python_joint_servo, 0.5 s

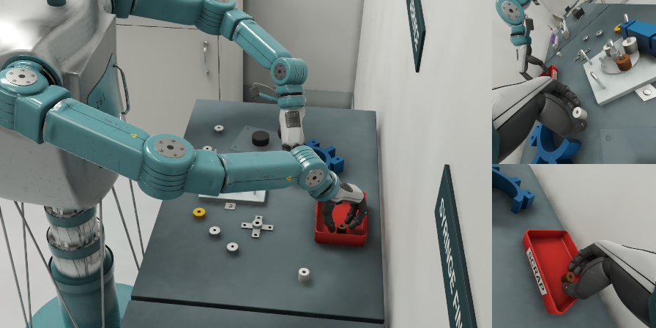R joints 82 20 -91 50 83 -40 1, 670 -140 30, 0 0 -100, 87 50 0, 28, tips 15 25 124, 24 68 125, 7 68 125. L joints 76 28 -87 74 98 -49 -38, 540 71 22, 0 0 -100, -26 97 0, 31, tips 15 -24 124, 23 -70 125, 7 -70 125. Torso joints 344. Base. Camera 600 -1296 1062, -9 79 -61, 99 12 0
right.servo_j([1.424, 0.351, -1.590, 0.869, 1.447, -0.699, 0.017])
right.gripper.move(0.028)
right.move_thumb(0.015, 0.025, 0.124)
right.move_index(0.024, 0.068, 0.125)
right.move_middle(0.007, 0.068, 0.125)
left.servo_j([1.335, 0.484, -1.513, 1.286, 1.704, -0.849, -0.670])
left.gripper.move(0.031)
left.move_thumb(0.015, -0.024, 0.124)
left.move_index(0.023, -0.070, 0.125)
left.move_middle(0.007, -0.070, 0.125)
torso.move(0.344)
base.move(0.000, 0.000, 0.000)

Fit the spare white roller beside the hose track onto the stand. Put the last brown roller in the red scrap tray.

right.servo_j([1.614, 0.482, -1.696, 1.330, 1.249, -0.832, 0.529])
left.servo_j([1.336, 0.485, -1.513, 1.288, 1.704, -0.850, -0.668])
left.move_middle(0.007, -0.070, 0.126)
